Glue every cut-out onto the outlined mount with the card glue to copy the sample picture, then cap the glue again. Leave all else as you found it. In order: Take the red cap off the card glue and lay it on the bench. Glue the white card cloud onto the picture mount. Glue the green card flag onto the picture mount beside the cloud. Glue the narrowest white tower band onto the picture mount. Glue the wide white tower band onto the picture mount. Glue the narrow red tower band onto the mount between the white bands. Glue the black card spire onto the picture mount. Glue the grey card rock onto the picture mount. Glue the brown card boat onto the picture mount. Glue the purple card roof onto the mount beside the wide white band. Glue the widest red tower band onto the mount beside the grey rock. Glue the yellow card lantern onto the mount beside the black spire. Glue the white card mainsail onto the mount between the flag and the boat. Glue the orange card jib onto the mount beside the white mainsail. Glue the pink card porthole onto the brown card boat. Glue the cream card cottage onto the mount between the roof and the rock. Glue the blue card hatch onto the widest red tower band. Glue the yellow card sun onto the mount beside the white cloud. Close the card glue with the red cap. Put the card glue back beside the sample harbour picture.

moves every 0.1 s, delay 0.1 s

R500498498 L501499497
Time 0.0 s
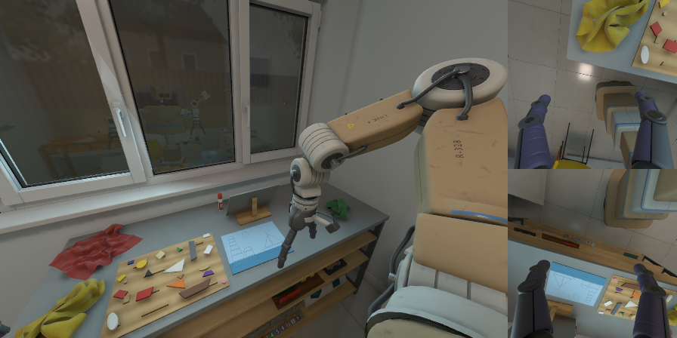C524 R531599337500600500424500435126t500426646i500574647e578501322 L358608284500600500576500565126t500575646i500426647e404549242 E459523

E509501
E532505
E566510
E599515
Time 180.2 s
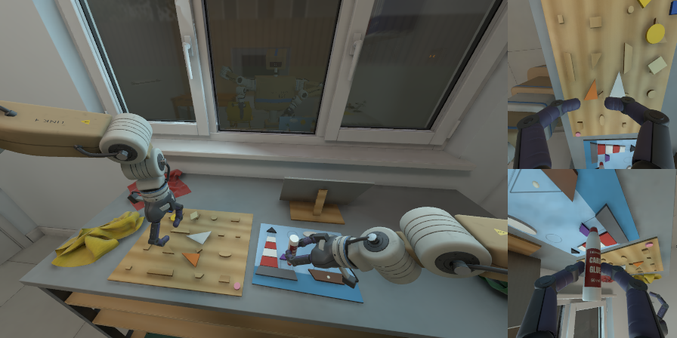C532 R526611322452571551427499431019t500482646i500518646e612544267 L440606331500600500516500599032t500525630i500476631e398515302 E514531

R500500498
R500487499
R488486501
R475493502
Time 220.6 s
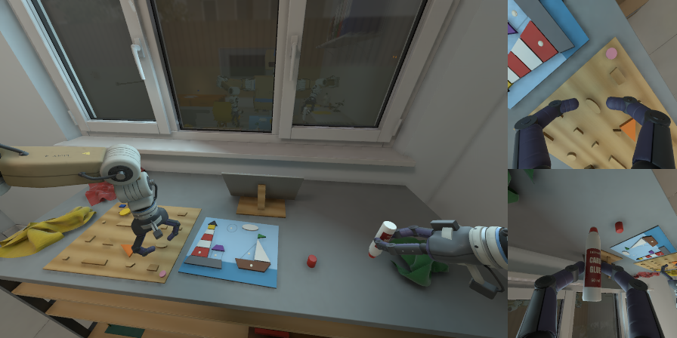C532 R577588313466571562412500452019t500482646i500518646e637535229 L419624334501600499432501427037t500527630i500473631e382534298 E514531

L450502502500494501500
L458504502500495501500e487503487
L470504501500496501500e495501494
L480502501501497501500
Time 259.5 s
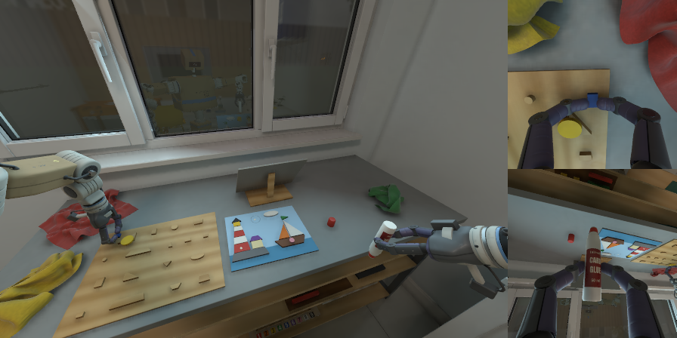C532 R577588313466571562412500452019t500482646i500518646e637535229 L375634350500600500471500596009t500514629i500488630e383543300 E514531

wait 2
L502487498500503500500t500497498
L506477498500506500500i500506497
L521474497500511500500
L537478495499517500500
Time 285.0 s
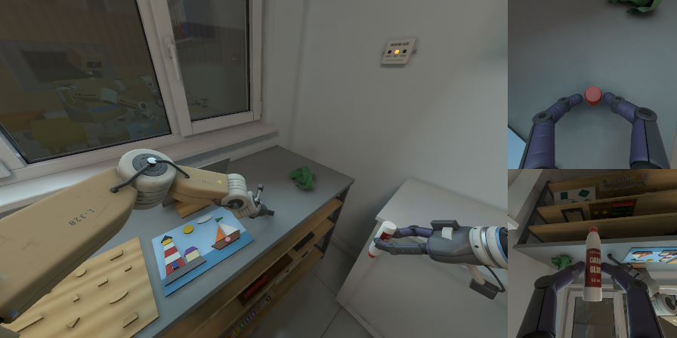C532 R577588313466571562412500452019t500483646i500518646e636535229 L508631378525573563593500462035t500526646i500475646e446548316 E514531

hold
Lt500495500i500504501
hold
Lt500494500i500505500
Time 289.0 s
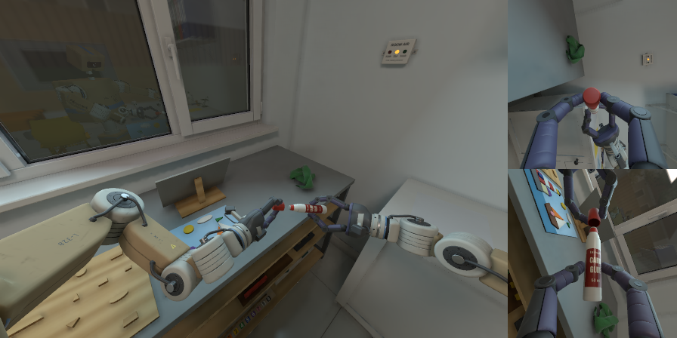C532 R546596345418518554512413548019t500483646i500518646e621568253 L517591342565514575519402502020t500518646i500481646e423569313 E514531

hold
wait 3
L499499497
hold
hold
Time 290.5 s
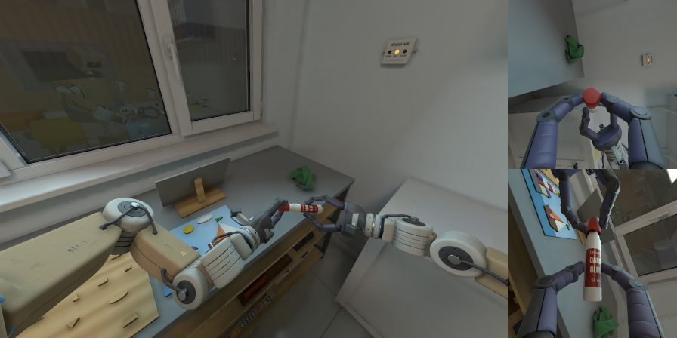C532 R541595344418518554512413548019t500483646i500518646e620568254 L521591342563514577519402502020t500518646i500481646e429574312 E514531

L501499498
hold
hold
Rt500525488i500462478 L500498498t500483493i500525489
R497498499t500537477i500449459 L501499498t500470484i500543474
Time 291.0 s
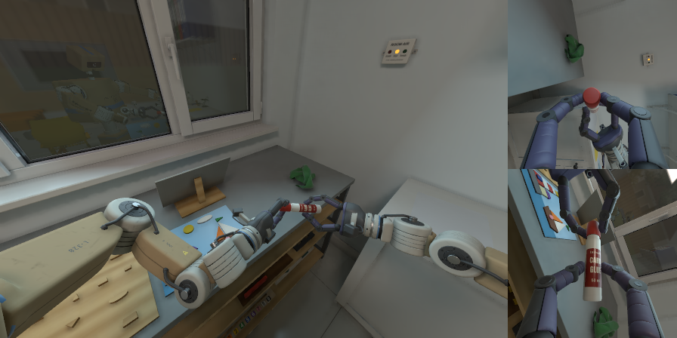C532 R541595344418518554512413548019t500483646i500518646e620568254 L522592342563514576519402502020t500518646i500481646e429574312 E514531

R496498499t500541472i500446451 L502499499t500459471i500555454
R495498499t500542472i500446451 L503499499t500459471i500555453
R494497498t500541472 L504499499
R492497497 L505500498
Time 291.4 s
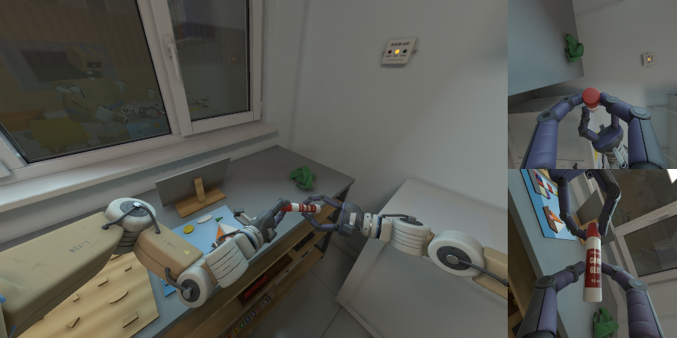C532 R540595344418519555512413548018t500483645i500518645e620568254 L523592342563514577519402502018t500516645i500481646e430574312 E514531

R490496497 L506500497t500461473
R488496497 L507500497
Rt500541471i500446455
R488495497500498501500
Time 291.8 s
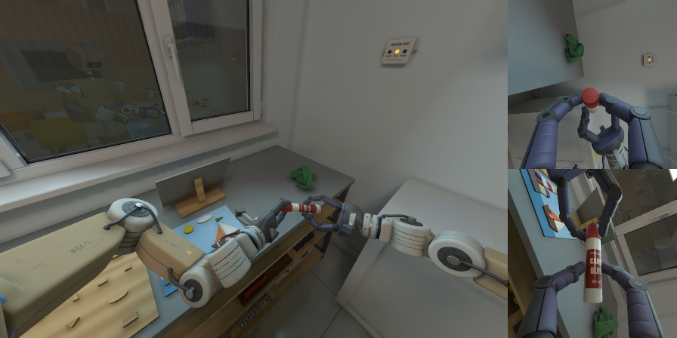C532 R540595344419519556512413548018t500484645i500518645e620568254 L524592343562514577519402502018t500515644i500481646e431574312 E514531

hold
hold
R491496498 L503499497
R494496498 L500499497
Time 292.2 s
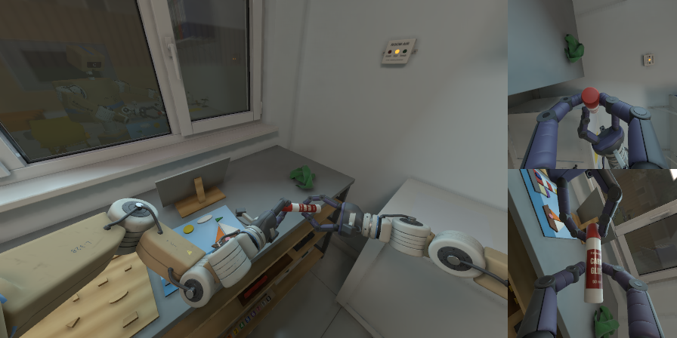C532 R540595344419519556512413548018t500484645i500518645e620568254 L524592343562514577519402502018t500515644i500481646e431574312 E514531

R496497498 L498498497
R499498499 L496498497
R500498499 L496498497
R501498500
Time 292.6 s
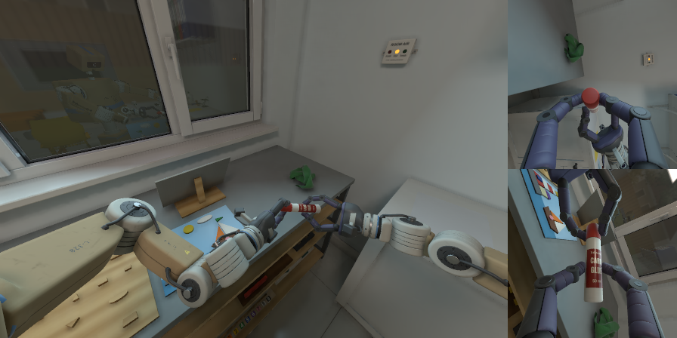C532 R540595344418519554512413548018t500484645i500518646e620568254 L523592342563514576519402502018t500516644i500481646e429574312 E514531

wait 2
R502499499
hold
Rt500533481i500454469 Lt500462475i500554457
Rt500512495i500481493 Lt500467480i500550465
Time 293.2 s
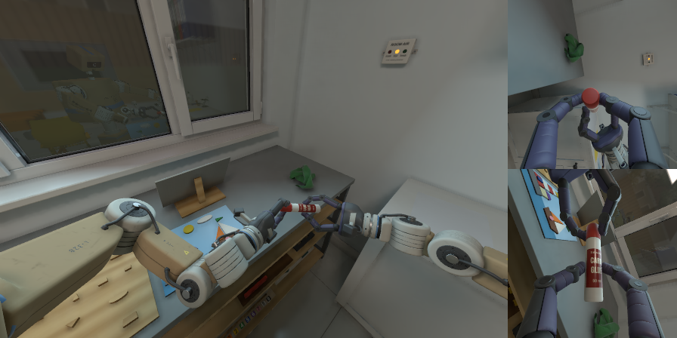C532 R540595344418518554512413548018t500484645i500518646e620568254 L523592342563514576519402502018t500516644i500481646e429574312 E514531

Rt500499500i500501500 Lt500471484i500545472
Rt500497500i500502500 Lt500474486i500541476
Rt500496500i500504500 Lt500475488i500539478
Rt500491500i500507500 Lt500477489i500537480
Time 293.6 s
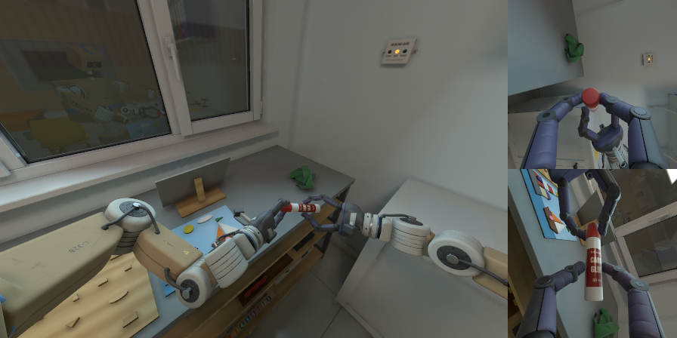C532 R540595344418518554512413548023t500481645i500521646e620568254 L523592342563514576519402502018t500516645i500481646e429574312 E514531

Rt500491500 Lt500477489i500535481
Rt500494501i500504500 Lt500478490i500534483
Rt500494501i500505500 Li500533483
R504497496t500495500i500505500 Lt500479490i500533484
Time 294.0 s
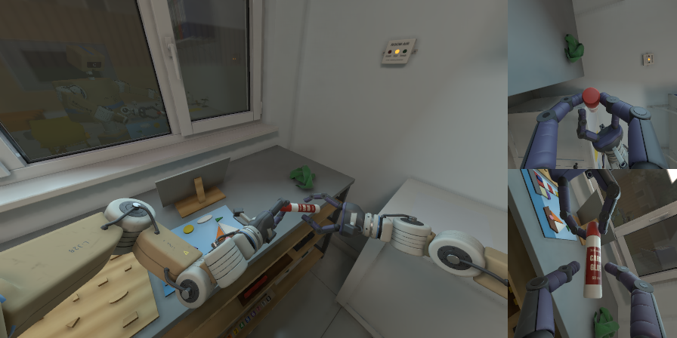C532 R541595344418519554512413548038t500472645i500527647e620568254 L522592342563514576519402502019t500517645i500481646e429574312 E514531

R510496492t500494500i500506500
R519494486t500495500i500505500 Li500532484
R526492481
R532491477e519489476 Li500531485
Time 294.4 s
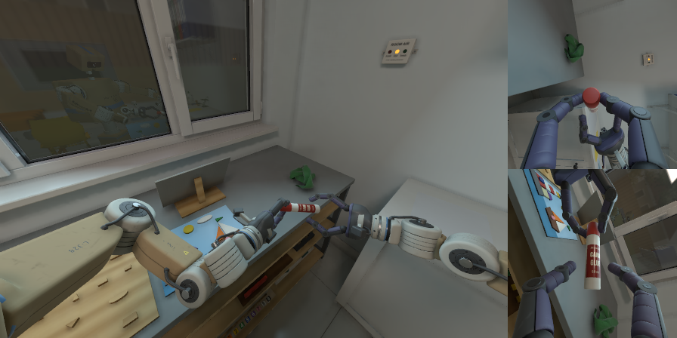C532 R545594341418519555512413548050t500466646i500533647e623567250 L522592342563514576519402502019t500517645i500481646e429574312 E514531

R533491476e518488475 Lt500479491
R527492480i500501500
R518494486
R509496493
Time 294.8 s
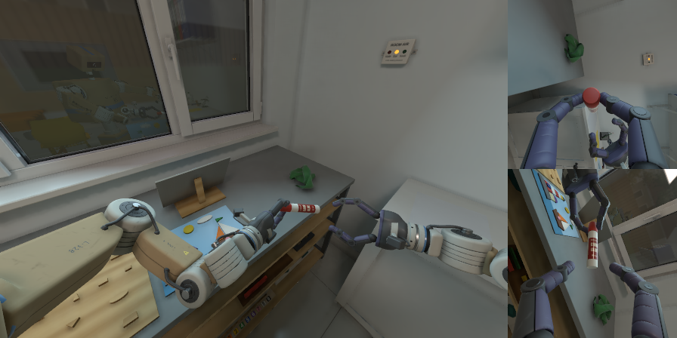C532 R558591332418519555512413548053t500465646i500534646e631563239 L522592342563514576519402502019t500517645i500481646e429574312 E514531

hold
hold
hold
hold
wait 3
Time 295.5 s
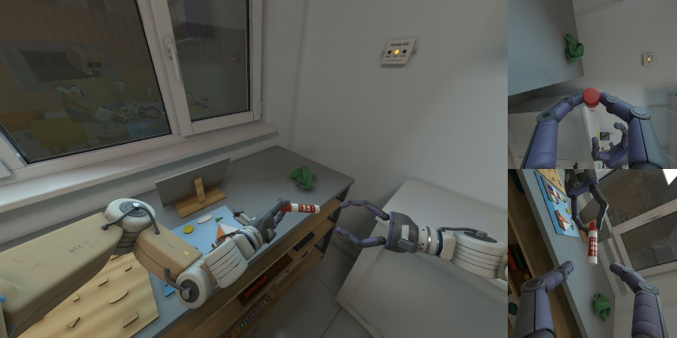C532 R561591331418518554512413548054t500465646i500535646e632562237 L522592342563514576519402502019t500517645i500481646e429574312 E514531

hold
L488498499500499502500
L476498501500498506500
L463499503500497509500
L453499504500496512500
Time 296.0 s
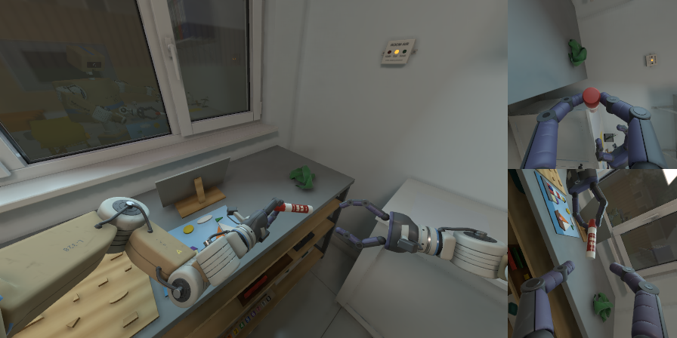C532 R561591331418518554512413548054t500465646i500535646e632562237 L516592343561518577525403502019t500517645i500481646e425573312 E514531

L448498504500496514500e459491495
L449498504500496514500
L449498504500496514500
L451498504500497514500e452463490
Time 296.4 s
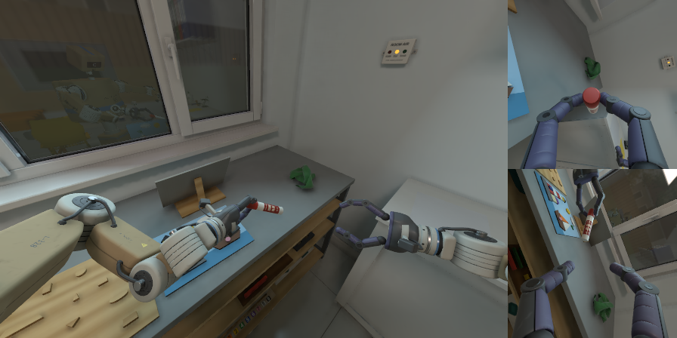C532 R561590331418518554512413548054t500465646i500535646e632562237 L495592346552529581544410504019t500517645i500481646e409569310 E514531

L454498504500498513500e451445487
L456499502499498512500e459435484
R499499499 L453502501498498513500
Re499502502 L449503502497497514500e472451476
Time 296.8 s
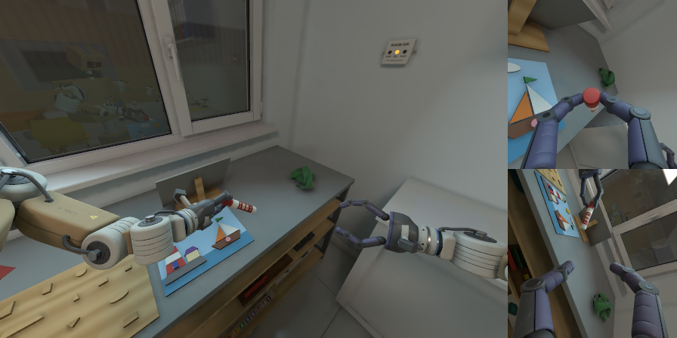C532 R561591331418519554512413548054t500465646i500535646e632562237 L475591349543537582560420505019t500517645i500481646e390549305 E514531

L447504503496497514500e473472473
L445503505496497515500e474488471
L448502506496498515500e476502472
L449501506496499515500e477508471
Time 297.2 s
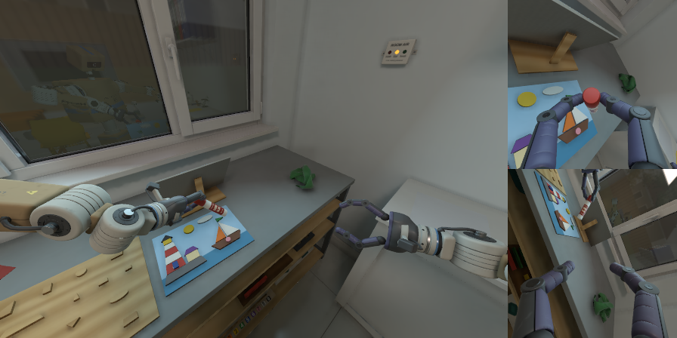C532 R561591331418518554512413548054t500465646i500535646e632562237 L453592351531548582575434510019t500517645i500481646e376537293 E514531

L449500506496499515500
L449499506496499515500t500478490i500530486
L449499506496499515500
L450499506496499514500
